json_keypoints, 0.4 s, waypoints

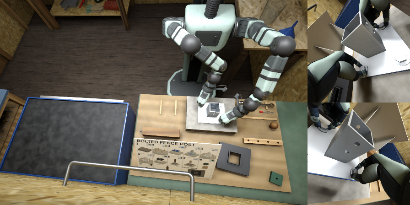R 457 7 93, 0 0 -100, 88 -48 0, 4, tips 12 28 104, 13 53 105, 5 37 54, -8 35 47. L 552 126 93, 0 -1 -100, -47 88 -1, 5, tips 15 -28 105, 13 -53 105, 6 -38 53, -9 -35 48. Base. Camera 889 -161 1136, -37 -12 -92, -10 99 -9
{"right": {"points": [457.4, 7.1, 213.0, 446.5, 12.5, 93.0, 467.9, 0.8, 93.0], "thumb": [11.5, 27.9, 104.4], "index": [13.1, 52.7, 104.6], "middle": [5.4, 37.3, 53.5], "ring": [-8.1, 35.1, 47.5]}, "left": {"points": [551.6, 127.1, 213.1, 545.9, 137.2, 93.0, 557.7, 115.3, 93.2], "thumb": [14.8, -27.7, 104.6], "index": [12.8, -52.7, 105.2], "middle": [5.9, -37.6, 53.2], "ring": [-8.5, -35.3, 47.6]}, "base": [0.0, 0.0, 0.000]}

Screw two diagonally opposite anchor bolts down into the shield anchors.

{"right": {"points": [457.4, 6.4, 212.8, 444.1, 6.2, 92.8, 470.5, 5.6, 92.8], "thumb": [11.5, 26.9, 104.4], "index": [13.4, 54.3, 104.7], "middle": [5.4, 36.2, 54.5], "ring": [-8.1, 34.0, 48.6]}, "left": {"points": [552.6, 125.8, 213.5, 541.5, 132.7, 93.5, 563.2, 117.8, 93.5], "thumb": [13.8, -26.7, 104.6], "index": [12.8, -53.7, 105.2], "middle": [5.8, -37.1, 54.6], "ring": [-8.3, -34.3, 48.1]}}
